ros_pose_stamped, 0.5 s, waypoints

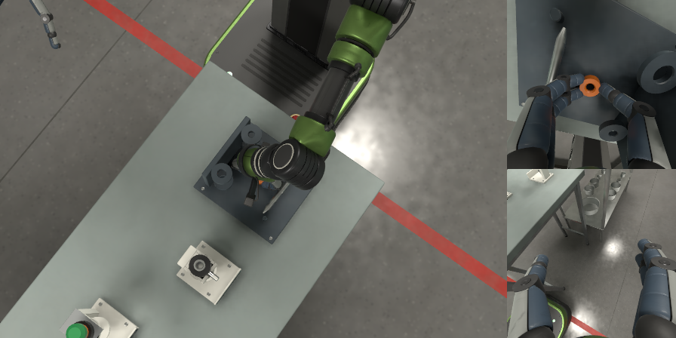R 547 -338 141, 70 36 -61, 47 -88 2, 126, tips 0 -75 146, 12 74 147, -12 74 147. L 472 213 24, 0 0 -100, 27 -96 0, 20, tips 0 19 144, 12 -19 146, -12 -18 146. Base. Camera 690 358 1309, -17 -12 -98, -59 81 0
right_pose: {position: {x: 0.5465, y: -0.3383, z: 0.1407}, orientation: {x: -0.870, y: -0.223, z: -0.429, w: 0.099}}
right_gripper: {position: 0.1261}
right_thumb: {thumb_x: 0.0000, thumb_y: -0.0749, thumb_z: 0.1456}
right_index: {index_x: 0.0115, index_y: 0.0737, index_z: 0.1467}
right_middle: {middle_x: -0.0115, middle_y: 0.0737, middle_z: 0.1467}
left_pose: {position: {x: 0.4719, y: 0.2134, z: 0.0243}, orientation: {x: 0.990, y: 0.138, z: -0.001, w: 0.001}}
left_gripper: {position: 0.0201}
left_thumb: {thumb_x: 0.0000, thumb_y: 0.0187, thumb_z: 0.1441}
left_index: {index_x: 0.0115, index_y: -0.0186, index_z: 0.1457}
left_middle: {middle_x: -0.0115, middle_y: -0.0184, middle_z: 0.1460}
base: {forward: 0.0000, left: 0.0000, turn_left: 0.000}

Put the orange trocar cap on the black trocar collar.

right_pose: {position: {x: 0.5467, y: -0.3382, z: 0.1407}, orientation: {x: -0.870, y: -0.223, z: -0.429, w: 0.098}}
left_pose: {position: {x: 0.4727, y: 0.2142, z: 0.0676}, orientation: {x: 0.990, y: 0.138, z: -0.001, w: 0.001}}
left_gripper: {position: 0.0043}
left_thumb: {thumb_x: 0.0000, thumb_y: -0.0068, thumb_z: 0.1316}
left_index: {index_x: 0.0115, index_y: 0.0034, index_z: 0.1366}
left_middle: {middle_x: -0.0115, middle_y: 0.0036, middle_z: 0.1369}
base: {forward: 0.0001, left: -0.0001, turn_left: 0.000}
